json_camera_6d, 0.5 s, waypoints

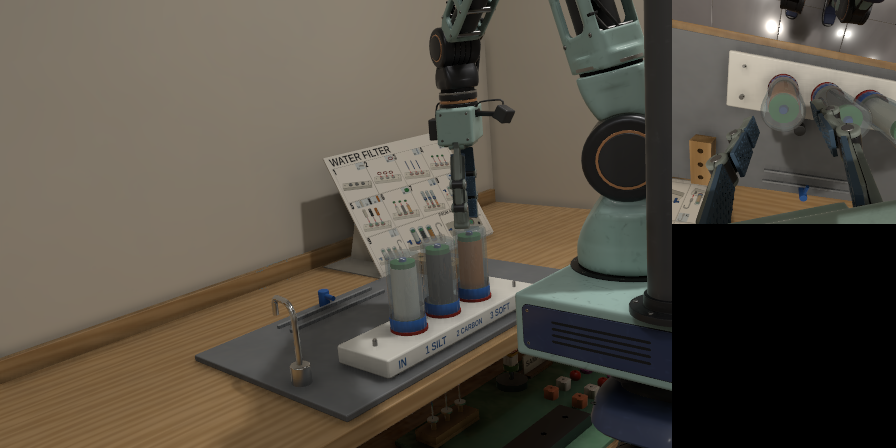R 226 -22 1282, 11 97 23, -35 25 -90, 67. Base. Camera 1353, -11 -97 -22
{"arm": {"position": [0.226, -0.022, 1.282], "rotation": [0.929, -0.016, -0.369, -0.354, 0.249, -0.901], "gripper": 0.067}, "base": [0.000, 0.000, 0.000]}

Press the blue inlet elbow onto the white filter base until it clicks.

{"arm": {"position": [0.162, -0.028, 1.313], "rotation": [0.993, -0.113, 0.020, 0.045, 0.224, -0.974], "gripper": 0.051}, "base": [0.000, 0.000, 0.000]}
